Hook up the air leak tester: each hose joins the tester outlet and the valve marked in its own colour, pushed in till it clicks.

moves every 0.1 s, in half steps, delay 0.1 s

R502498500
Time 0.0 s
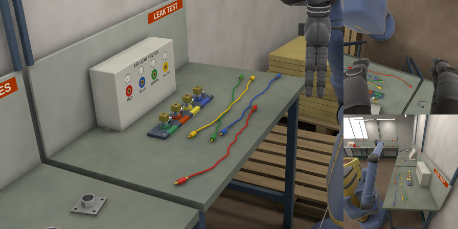C526 R591634566500600500475500403152t500408677i515590678m485590678e626601676

hold
R502498500500504500500
R502498500500510498500
R502498498499516496500
R500498498497522494500
R500496498497528492500
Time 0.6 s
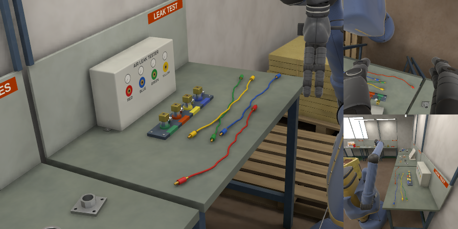C526 R591634566501600500468500405152t500408677i515590678m485590678e625601677

R500494498497534492500
R497494496498540490500
R497494492498546488500
R490496491496552489500
R486494492496558487500
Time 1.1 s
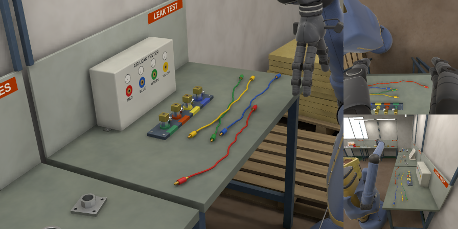C526 R590633565510599496438503422152t500408677i515590678m485590678e624601679

R485492492495564485500
R478494492497568484500
R472492491497572484500
R466492492497574482500
R461494495497578482500
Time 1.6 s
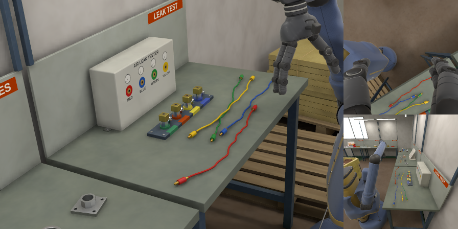C526 R585631562518597485405513472152t500408677i515590678m485590678e623600684

R451496496499584480500
R445494499499586480500
R438496502499586480500
R433498509499588480500
R426502517498590478500
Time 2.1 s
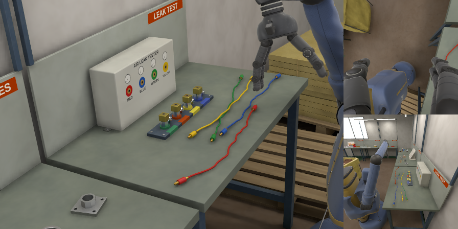C526 R570630562519593468418533547152t500408677i515590678m485590678e621600691

R421502524498592478500
R418506532501592480500
R418510540501592480500
R419510546499590480500e494500527
R418512556499590480500
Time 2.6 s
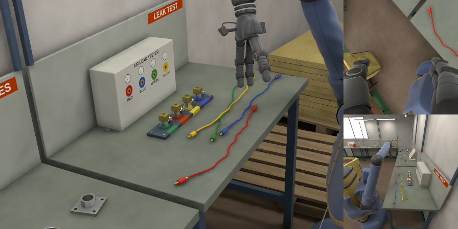C526 R548632569506590456490544589152t500408677i515590678m485590678e620600698

R418516567501590480500
R423516572501586482500
R432518575499584484500
R438520577500580486500
R443518583500576486500e496502515
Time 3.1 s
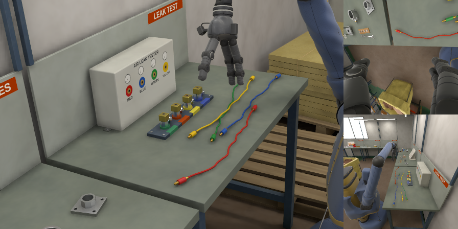C526 R526637587488589457566540564152t500408677i515590678m485590678e618600706

R451518583500572488500e494504513
R459520582502568489500e498502511
R467518579502564489500
R472514576503560491500
R478512571503554493500
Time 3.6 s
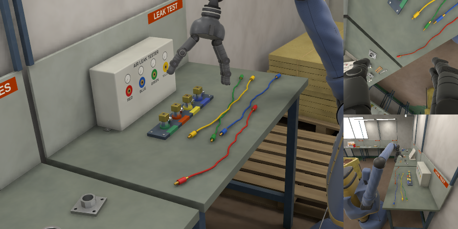C526 R512642610474591468595530506152t500408677i515590678m485590678e617601712

R484512564501546494500e497502505
R487512557501540496500e493504505
R490510550503536495500e496500501
R497506539504530497500e500498498
R497504529502522498500
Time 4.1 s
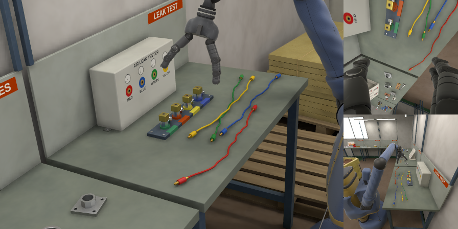C526 R507646628468593480591524465152t500408677i515590678m485590678e617601716

R498502523502516498500
R500500514502510500500
R502500502
hold
hold
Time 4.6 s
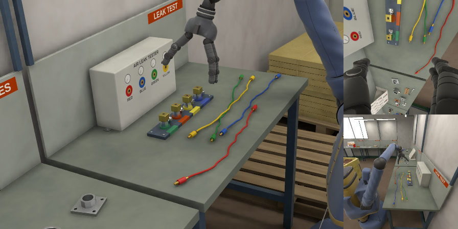C526 R506647634467593485585523453152t500408677i515590678m485590678e617601716

hold
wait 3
R503496495
hold
R503496495
hold
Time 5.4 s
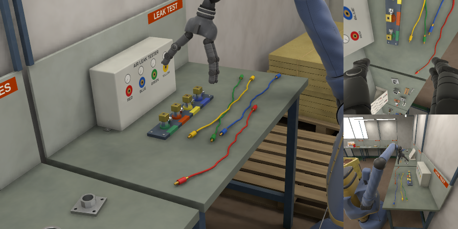C526 R506647634467593486586523454152t500408677i515590678m485590678e617601716

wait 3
R502500498
Re490498504
hold
Re489492508
Re490488512
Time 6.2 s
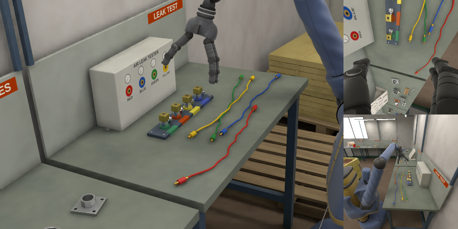C526 R506647634467593486586523454152t500408677i515590678m485590678e617600716

Re488486512
Re488488512
Re488488512
Re486486513
Re487482516
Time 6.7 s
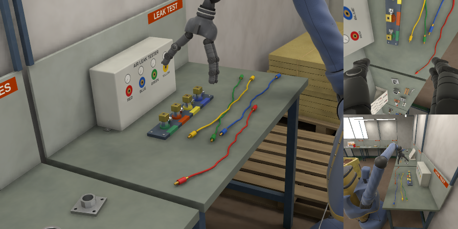C526 R506647634467593486585523454152t500408677i515590678m485590678e615597720

Re485480517
R502500498e483480517
Re481480517
Re483480517
Re483478517
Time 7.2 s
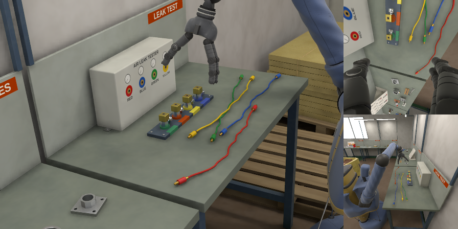C526 R506647634467593486585523454152t500408677i515590678m485590678e612591724

Re481476517
Re479476520
Re479476518
Re481474517
Re481474517
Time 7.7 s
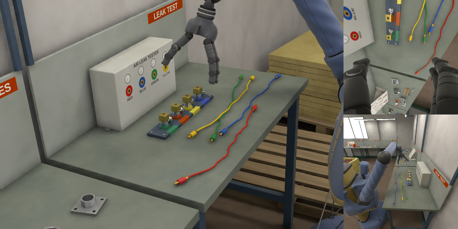C526 R506647634467593486585523454152t500408677i515590678m485590678e608584729

Re478476516
Re478476516
Re480476514
Re480476514
R504498497e480476514
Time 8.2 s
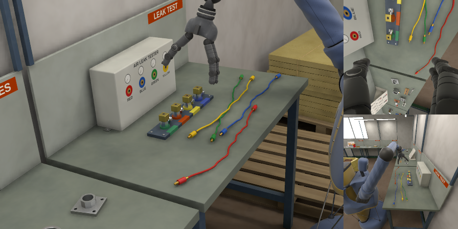C526 R506647634467593486585523454152t500408677i515590678m485590678e603577733

Re480476514
Re480476512
Re479476510
Re479476510
Re479476510
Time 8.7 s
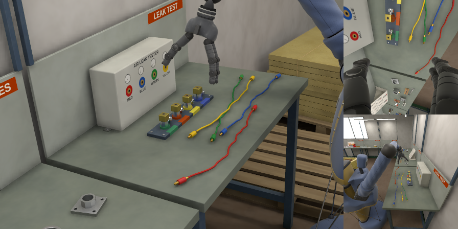C526 R506647634467593486585523454152t500408677i515590678m485590678e599569737

Re479476510
Re481476509
Re481476507
Re479478508
Re479478508
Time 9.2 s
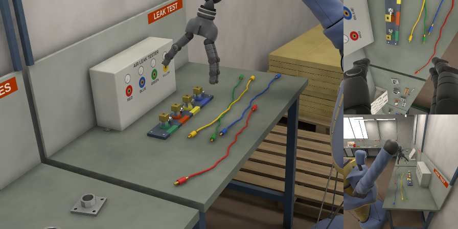C526 R506647634467593486585523454152t500408677i515590678m485590678e595562739

Re481476507
Re481476505
Re479478506
Re479478506
Re481476505
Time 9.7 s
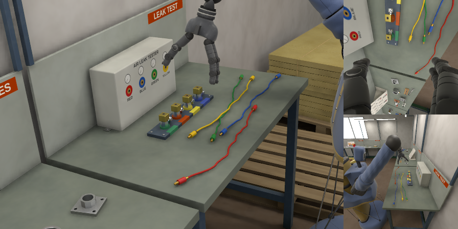C526 R506647634467593486585523454152t500408677i515590678m485590678e590555740

R504498497e481478505
Re481478505
Re480478503
Re480480503
Re480480503
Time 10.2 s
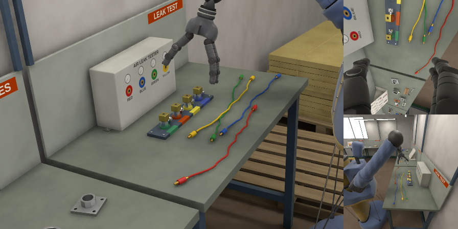C526 R506647634467593486585523454152t500408677i515590678m485590678e586548741

Re480480503
Re480480501
R504498497e482482501
Re484486501
Re486488502
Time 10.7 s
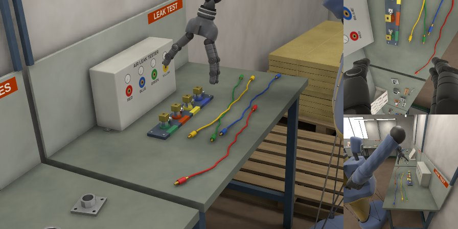C526 R506647634467593486585523454152t500408677i515590678m485590678e581541742

Re488490502
Re488492500
Re488492500
hold
Re492494501
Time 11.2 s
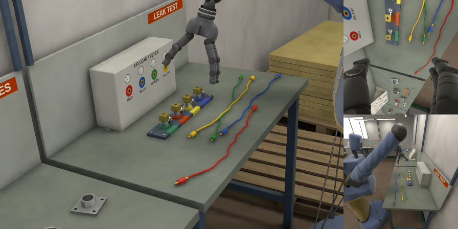C526 R506647634467593486585523454152t500408677i515590678m485590678e578538742

R502496498
Re492496501
hold
hold
hold
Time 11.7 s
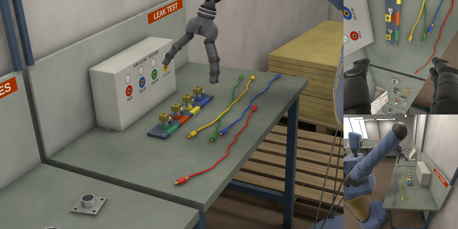C526 R506647634467593486585523454152t500408677i515590678m485590678e577536742

hold
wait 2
Re494500501
R502498498
hold
Re492500501
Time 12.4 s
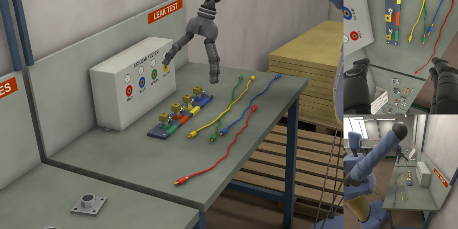C526 R506647634467593486585523454152t500408677i515590678m485590678e577535742

hold
Re490494500
Re490494500
R501498496e488492500
Re488494500
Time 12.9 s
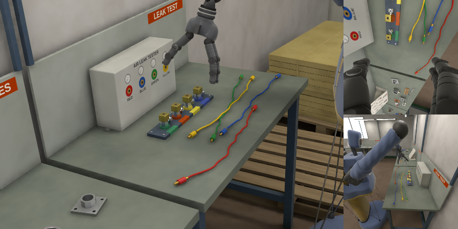C526 R506647634467593486585523454152t500408677i515590678m485590678e575533741

Re488492500
Re486490502
Re486490500
Re484490501
Re484488501
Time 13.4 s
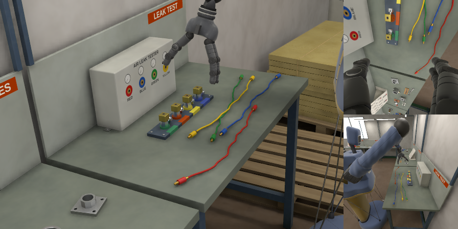C526 R506647634467593486585523454152t500408677i515590678m485590678e573530741

Re484486499
Re482486499
R504500497e482486499
Re482486499
Re482486499
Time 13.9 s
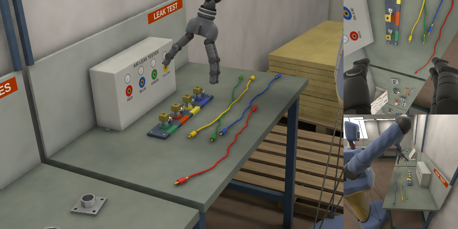C526 R506647634467593486585523454152t500408677i515590678m485590678e569525740

Re482486499
Re482486499
Re482488499
Re482488499
Re482488499
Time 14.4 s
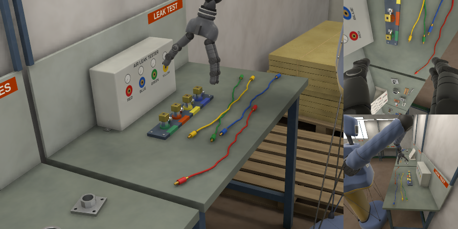C526 R506647634467593486585523454152t500408677i515590678m485590678e564521739

Re482488499
Re481486497
Re481486497
R504498497e481488497
Re481488497
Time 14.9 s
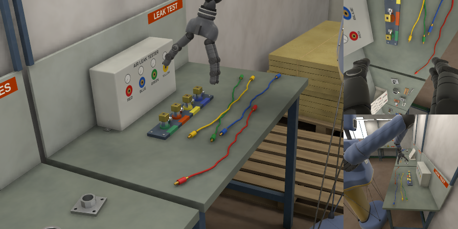C526 R506647634467593486585523454152t500408677i515590678m485590678e560516738

Re481488497
Re481490497
Re483490497
Re483490497
Re483490497
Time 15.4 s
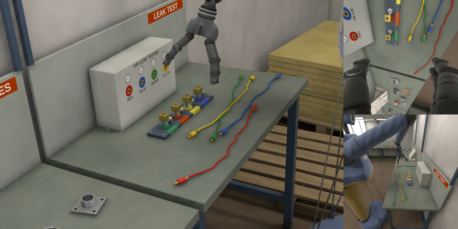C526 R506647634467593486585523454152t500408677i515590678m485590678e555511736

Re483490497
R503498495e483490497
Re485490496
Re485490496
Re486492498
